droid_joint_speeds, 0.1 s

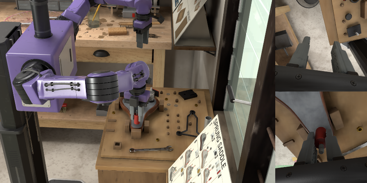R joints 109 27 65 113 76 82 -18, 412 -50 888, 0 -1 -100, 97 -26 0, 22. L joints 153 77 41 119 66 119 -28, 410 349 1037, 0 0 -100, -43 -90 0, 44. Torso joints 722. Base. Camera 495 -1299 1793, -5 85 -53, 100 7 1

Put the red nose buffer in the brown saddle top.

[0.00, 0.00, 0.00, 0.00, 0.00, 0.00, 0.00, 0.64, 0.00, 0.00, 0.00, 0.00, 0.00, 0.00, 0.00, 0.53, 0.000, 0.000, 0.000, 0.00]
